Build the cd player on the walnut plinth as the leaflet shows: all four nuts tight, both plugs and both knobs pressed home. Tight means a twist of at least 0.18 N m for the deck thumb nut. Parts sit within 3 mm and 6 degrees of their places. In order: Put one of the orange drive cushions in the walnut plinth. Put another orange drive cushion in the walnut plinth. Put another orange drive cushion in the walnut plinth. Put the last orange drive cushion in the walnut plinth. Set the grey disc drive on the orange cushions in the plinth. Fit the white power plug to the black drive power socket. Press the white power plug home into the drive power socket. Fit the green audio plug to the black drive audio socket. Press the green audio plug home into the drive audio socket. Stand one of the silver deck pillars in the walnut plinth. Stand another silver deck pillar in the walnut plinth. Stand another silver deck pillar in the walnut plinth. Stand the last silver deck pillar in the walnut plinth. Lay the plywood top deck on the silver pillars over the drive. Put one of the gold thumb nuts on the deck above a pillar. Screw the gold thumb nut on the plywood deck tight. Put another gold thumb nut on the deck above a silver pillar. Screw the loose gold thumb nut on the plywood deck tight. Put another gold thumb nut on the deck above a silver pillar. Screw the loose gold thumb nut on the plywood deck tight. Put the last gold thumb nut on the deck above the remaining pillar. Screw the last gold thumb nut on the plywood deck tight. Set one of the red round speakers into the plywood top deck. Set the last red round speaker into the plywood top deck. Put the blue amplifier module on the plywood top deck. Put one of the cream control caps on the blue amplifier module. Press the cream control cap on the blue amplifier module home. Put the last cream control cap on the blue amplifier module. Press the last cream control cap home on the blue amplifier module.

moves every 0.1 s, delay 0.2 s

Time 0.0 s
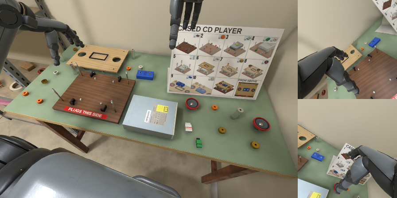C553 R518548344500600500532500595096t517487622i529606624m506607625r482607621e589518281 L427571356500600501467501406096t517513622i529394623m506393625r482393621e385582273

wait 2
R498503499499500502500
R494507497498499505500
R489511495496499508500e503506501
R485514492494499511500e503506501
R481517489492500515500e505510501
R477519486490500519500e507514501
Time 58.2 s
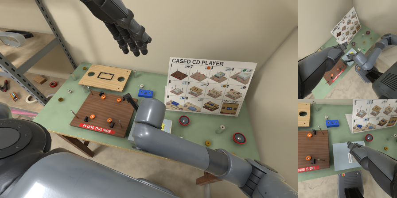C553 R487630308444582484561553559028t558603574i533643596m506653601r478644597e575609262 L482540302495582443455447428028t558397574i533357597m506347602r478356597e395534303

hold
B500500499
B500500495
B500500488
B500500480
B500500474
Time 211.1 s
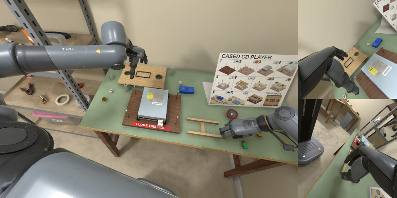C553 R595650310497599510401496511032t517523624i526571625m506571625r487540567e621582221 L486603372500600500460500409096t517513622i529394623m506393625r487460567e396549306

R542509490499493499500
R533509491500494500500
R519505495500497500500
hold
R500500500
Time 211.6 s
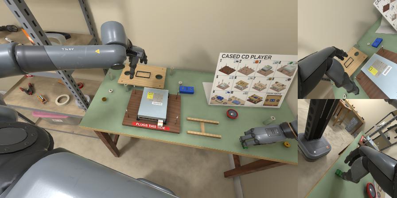C553 R617655305496599510400496501032t517523624i526571625m506571625r487540567e621582222 L486603372500600500460500409096t517513622i529394623m506393625r487460567e396549306

hold
R500500499 L501500500
hold
hold
R500500500
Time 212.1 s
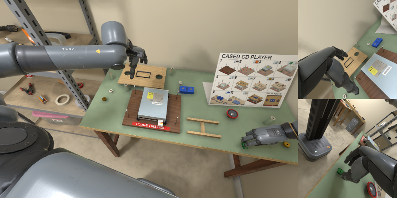C553 R618655304497600509400496501032t517523624i526571625m506571625r487540567e621582223 L486603372500600500460500409096t517513622i529394623m506393625r487460567e396549306

hold
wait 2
R500512499
R499524498
R499527498500499500500
R500522499
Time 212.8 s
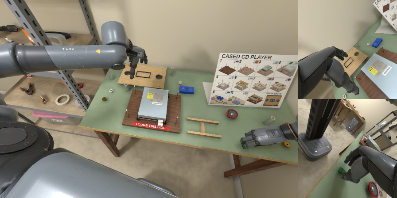C553 R618659304496600509400496501032t517523624i526571625m506571625r487540567e621583223 L486603372500600500460500409096t517513622i529394623m506393625r487460567e396549307

R500513500
hold
R499506500t499499500 L500500500
hold
Rt499499500
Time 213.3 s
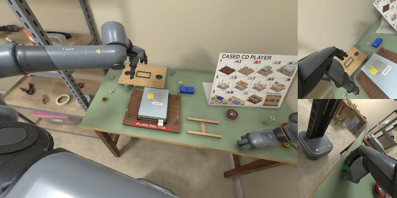C553 R618665305498600509400498500031t517523624i526571625m506571625r487540567e619587226 L486603372500600500460500409096t517513622i529394623m506393625r487460567e397549307

hold
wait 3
R500502500t499500501i500498500m500498500
R500499500t499506500i499492500m500493500
Rt500512500i499489500m500489500
Rt502521494i499489497m500490496r500500499 L500500501
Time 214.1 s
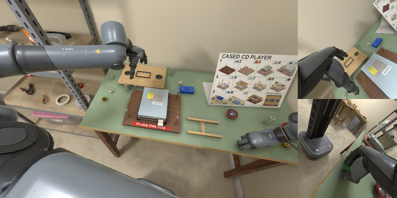C553 R618665304497600509400497500031t517523624i526570625m506570625r487540567e619586226 L486602372500600500460500409096t517513622i529394623m506393625r487460567e396549307

Rt505539483i498480492m500482491r500500497 L500500500
Rt508548470i498473487m500476486
Rt507545472r500500497
Rt507544473r500500497
Rt507541476i498474488m500478489r500500497
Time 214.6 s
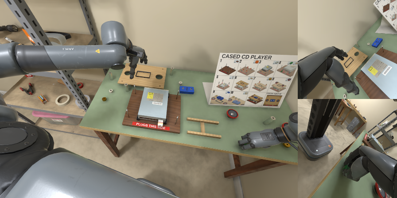C553 R618665304497600509400497500011t517535622i525562624m506562623r487540564e619586225 L486602372500600500460500409096t517513622i529394623m506393625r487460567e396549306

R500500499t506536481i498477490m500480491r500500497
Rt505530486i498481492m500484493r500500497 L500500500
Rt504525490i499484494m500487494
Rt504522491i499485494m500488494r500501497
Rt503521492i499486495m500489495
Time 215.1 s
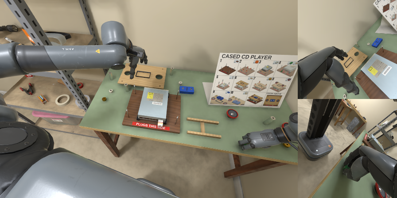C553 R618665304496600509400496500011t516534622i525562624m506562624r487540560e619586225 L486603372500600500460500409096t517513622i529394623m506393625r487460567e396549306

Rt503520492i499487495
R500500500t503523491i499486495r500501499
Rt503525490i499485495m500488495
Rt504528488i499483494m500487494r500501499
hold
hold
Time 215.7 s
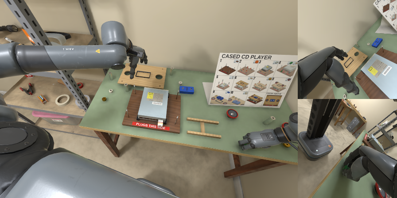C553 R618665304496600509400496500012t517533623i525562624m506562624r487542557e619586225 L486603372500600500460500409096t517513622i529394623m506393625r487460567e396549306

R500500501t504527489i499484494 L499500500
Rt503526489
hold
Rm500488495
hold
R500500499t503525490i499485494
hold
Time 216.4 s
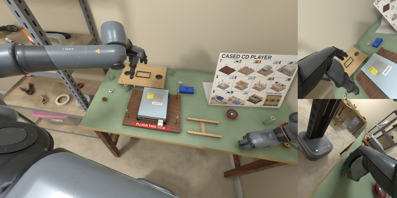C553 R618665304496600509400496500012t517533623i525562624m506561624r486542556e619586225 L486603372500600500460500409096t517513622i529394623m506393625r487460567e396549306

hold
Rm500489495
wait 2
R492487502
R482475504500501500500e507487491
R467477506 L500500499
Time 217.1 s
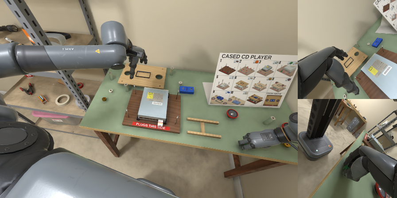C553 R618665304496600509400496500012t516533623i525561624m506562624r486542556e619586225 L486603372500600500460500409096t517513622i529394623m506393625r487460567e396549306

R453486507500501500500
R446491508500501500500 L500500500
R446493508
R446495507
R446497505
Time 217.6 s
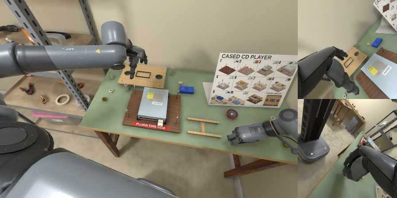C553 R598655307497600509400497502012t516533623i525561624m506562624r486542556e620584221 L486603372500600500460500409096t517513622i529394623m506393625r487460567e396549306

R445498504
R445499503500498501500
R445500502
R445501501501498500500
R445502501501498500500
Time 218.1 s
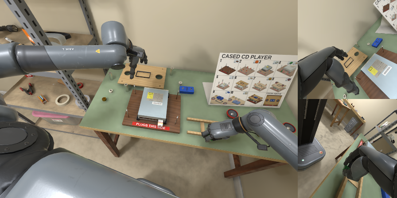C553 R568654309497600509400497501012t516533623i525561624m506562624r486542556e617589225 L486603372500600500460500409096t517513622i529394623m506393625r487460567e396549307

R445503502
R446502503500499500500
R446501504t504527489i499484494m500488495
R446501507t505530486i499482492m500486493
R446500509501502501500t505534483i498480491m500484492
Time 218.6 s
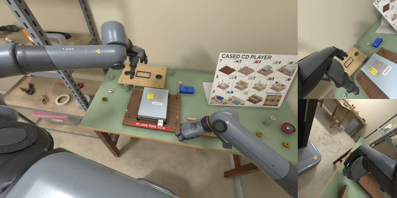C553 R538655310496600509400497498012t516533623i525561624m506562624r486542556e609599233 L486603372499600500460500409096t517513622i529394623m506393625r487460567e396549306

R447498512501504501500t505535482i498479491m500483492
R447497515501505500500t506536481
R449495519501507500500t506537481
R451494521501508500500t506536482
R459494521501508500500t506534483
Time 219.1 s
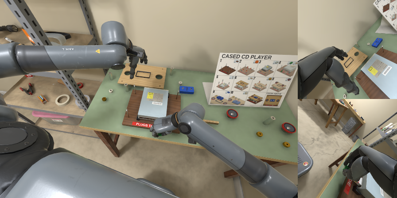C553 R509654315497600509400496502011t516534622i525561624m506561624r486542556e594608247 L486603372499600500460500409096t517513622i529394623m506393625r487460567e396549306

R468495519501507500500t506533483i498480491m500484492
R483497511t505532485i498481492m500485493
R495499504t505531485
Rt504528488i499482493m500487494
Rt503521492i499486495m500490496r500501500
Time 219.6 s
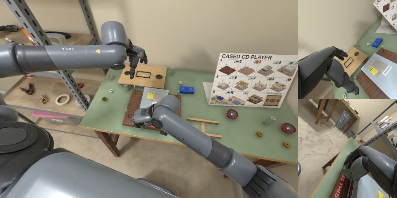C553 R489651324498600510401497514011t517534622i525561624m506561624r486542556e579610257 L486603372500600500460500409096t517513622i529394623m506393625r487460567e396549306

Rt503520492i499487495
Rm500491496
Rt503521492
Rt503523491i499486494m500490495
Rt504527489i499484494m500488495
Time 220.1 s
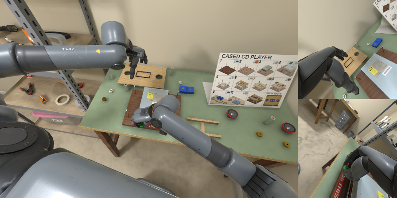C553 R489651325498599510401496514012t517533622i525561624m506561624r486543556e579610258 L486603372500600500460500409096t517513622i529394623m506393625r487460567e396549306

Rt504528488i499483493m500487494
Rt504531487i498481493m500485494
hold
Rm500486494 L499500500
Rt504530487i499482493
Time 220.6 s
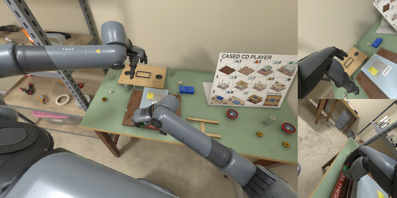C553 R489651325498599510401496514011t517533623i525561624m506561624r486543556e579610258 L486603372500600500460500409096t517513622i529394623m506393625r487460567e396549306

Rt504527489i499484493m500488494 L501500500
Rt504524490i499485494m500489495
Rt503523492i499486495m500490496
Rt503522492m500491496
Rt503521492i499487495
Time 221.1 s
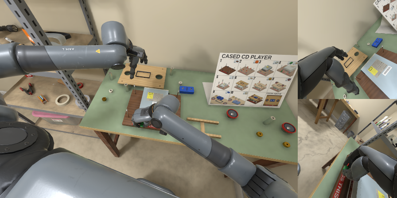C553 R489651325498599510401496514011t517533623i525561624m506561624r486543556e579610258 L486603372500600500460500409096t517513622i529394623m506393625r487460567e396549306

L502507501498499501500
Rt503520493 L506520503494499503500
Rt502521492 L510528505490498504500
Rt503523492i499486495 L512530506488496505500
L513533506489493504500
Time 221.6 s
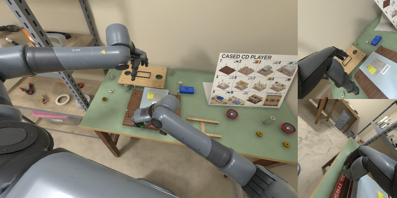C553 R489651325498599510401496514012t517532623i525561624m506561624r486543556e579610258 L488608373497600493461493408096t517513622i529394623m506393625r487460567e398552309

L514538505492490503500e526520517
L514542503494489502500
L514542503496489502500
L511539502497491501500
Rt502522492i499487495 L508532501498493500500
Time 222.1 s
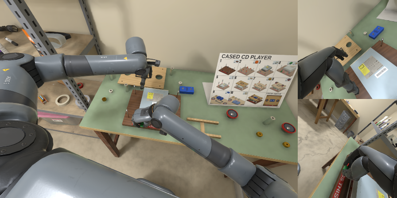C553 R489652325498599510401496514012t517532623i525561624m506561624r486543556e579610258 L495629375494597475477475406096t517513622i529394623m506393625r487460567e411563319

L505521500500495500500
L502509500
Rt503521493
L500499500500500500500
hold
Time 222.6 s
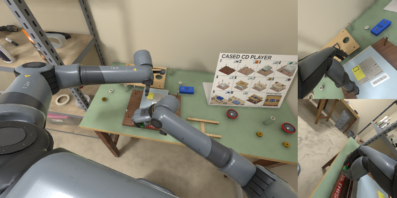C553 R489652325498599510401496514012t516532623i525561624m506561624r486543556e579610258 L498641376496596473486472405096t517513622i529394623m506393625r487460567e418572320

hold
hold
hold
L500500499
hold
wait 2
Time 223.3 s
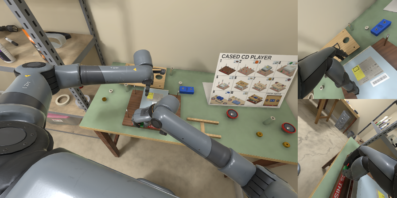C553 R489652325498599510401496514012t516532623i525561624m506561624r486543556e579610258 L498640376496596472486472405096t517513622i529394623m506393625r487460567e418572320

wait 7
R500502502 L500512497
R500505505500498501500 L500524495
R501506507501497501500 L500527495
R501505508 L500521497
R501503507 L500514497e501504499
R500501504t502522492i499488496m500492497 L500507497
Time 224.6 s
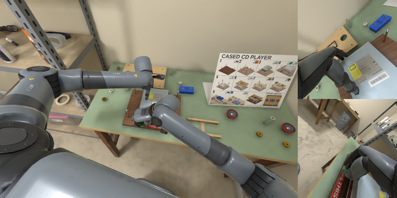C553 R489653327497599511401495512012t517532623i525561624m506561624r486543556e579610259 L498648374496596472486472405096t517513622i529394623m506393625r487460567e419575319

R500500502 L500502498
hold
hold
Rt503520493
hold
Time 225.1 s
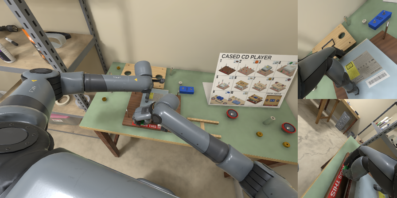C553 R490654329497599511401495512012t516532623i525561624m506561624r486543556e578609260 L498652373496596472486472405096t517513621i529394623m506393625r487460567e419576319

hold
Ri499489496m500492497
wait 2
Lt500499500
hold
R501499500500501500500 Lt501498500
R502499501501503500500 L500501499t501497500
R502499502501503500500 Lt501495501
R501500503 L500501499
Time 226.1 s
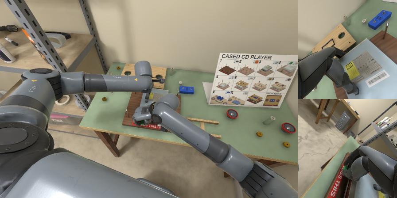C553 R490654329497599511401495512012t516532623i525561624m506561624r486543556e578609260 L498652373496596472486472405096t517513621i529394623m506393625r487460567e419576319

R501500504 L499501499
R501500504 L499501498
R501500505t503521492i499487495m500491496
R501500506t503525490i499485494m500490495 L500502497
Rt502528488i499483494m500488495 L500502497i500503501
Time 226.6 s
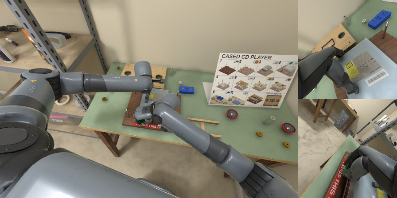C553 R490654330497599512401495515012t517532623i525561625m506561624r486543556e578609260 L498652373496596472486472405096t517511621i529393623m506392624r487460567e419576319

Rt502532485i498480492m500486493
R503499504t502533484i498479491m500485493 Li500505501
Rt502531485 Li499505502m500503501
Rt501530486m500486493 Li499507502
Rt501528487i498480492 Li499509503m500504501
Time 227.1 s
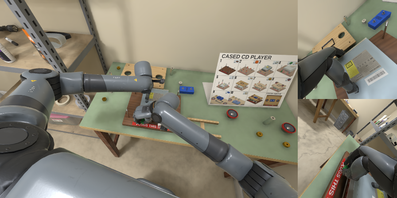C553 R490654331497599511401495515011t519534623i525563625m506561624r486543556e578609260 L498652373496596472486472405096t517510622i529392622m506391624r487460567e419576319

Rt501527488m500487494 Li499511503
Rt500526489i498481493 Li499512503
Rm500488494 Li499513503m500504500
Rt500525489 Li499514504
Rt499524490i499481493 Li498515504
Rm500489495
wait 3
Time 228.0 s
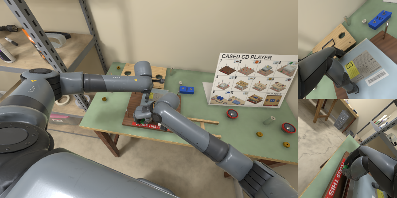C553 R490654331497599511401495515011t518534623i525563625m506561624r486543556e578609260 L498652373496596473487472405096t517510622i529395623m506393624r487460567e419576319

R503500504 Lm500502501
R503500505t498523491
R505500507 L499503494
R506499508
R507499510 L500503494
R508500510t502525489i499484494m500488494 L500503494
hold
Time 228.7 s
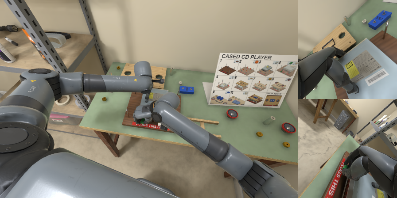C553 R490654331496599511401495514011t519534623i525563625m506561624r486543556e578609261 L498652373496596473487472405096t518510622i529394623m506393625r487460567e419576319

L500503494
Rt500529486i498478492m500485492
Rt500531484i498474491m500482491
Rt500533483i498473490m500481490
Rt500532483m500482490
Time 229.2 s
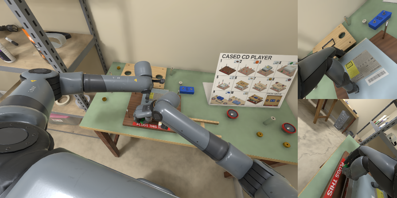C553 R490654332496599511401494514010t522537622i525567625m506561624r486543556e578609261 L498652373496596473487472405096t518510622i529394623m506393625r487460567e419576319

Rt499529485i498474490m500483491 Lt499498500
Rt498525487i498476491
Rt497523489i498479492m500485492 Lt498498500
Rt497521490i498480493m500486493 Lm500503500
Rt497520491m500487493
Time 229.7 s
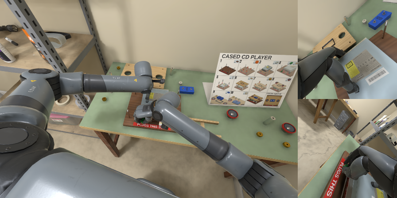C553 R491654332496599511401495514008t523539622i525566626m506561624r486543556e578609261 L498652373496596473487472405096t519510622i529394623m506393625r487460567e419576319

Rt497519492i498481494m500488494
Rt496519492 L499503494
hold
hold
R505499507 Lt498498501
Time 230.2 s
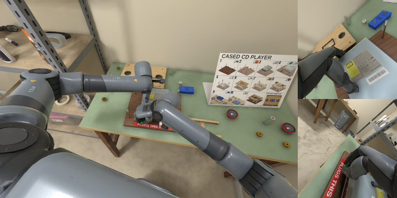C553 R491654332496599511401495514009t523538622i525565626m506561624r486543556e578609261 L498652373496596473487472405096t518509622i529394623m506393624r487460567e419576319

R506499507
R507498507t496521491
R507498508t498521490 L499503494t498498500m500502501
hold
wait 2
R506498507
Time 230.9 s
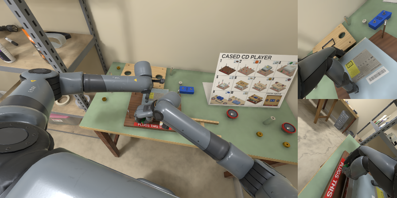C553 R491654332496599511401495514008t523538622i525566626m506561624r486543556e578608261 L498652373496596472487472405096t517509622i529393623m506393625r487460567e419576319

hold
L500503494t500498501m500503500
Lt500499500
Lt500498501
hold
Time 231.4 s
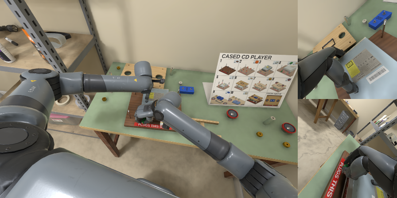C553 R492654332496599511401495514008t523538622i525566626m506561624r486543556e578608261 L498652373496596473487472405096t517509622i529393623m506393625r487460567e419576319

hold
Lt500498500
hold
hold
R505498507
